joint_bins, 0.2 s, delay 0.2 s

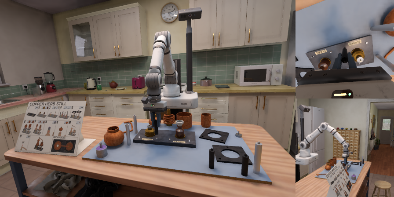R joints -1 44 90 0 46 -169, 657 5 114, 0 0 -100, -18 -98 0, 18. Torso joints 583. Base. Camera 1360 196 402, -93 -30 -20, -29 95 -7

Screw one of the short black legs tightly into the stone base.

128 129 128 128 128 128 24 128 128 128 128
